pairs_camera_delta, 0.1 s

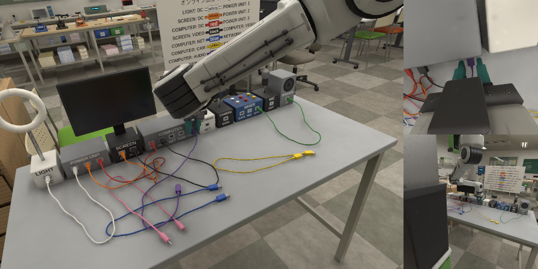R -35 -22 1012, -3 73 68, 88 -30 37, 28. Base. Camera 1371, -7 -85 -53

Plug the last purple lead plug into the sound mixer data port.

position x=-4 y=+4 z=-35 rotation rx=+0.0 ry=+2.0 rz=+1.0 | base forward=+0 left=+0 turn_left=+0.0
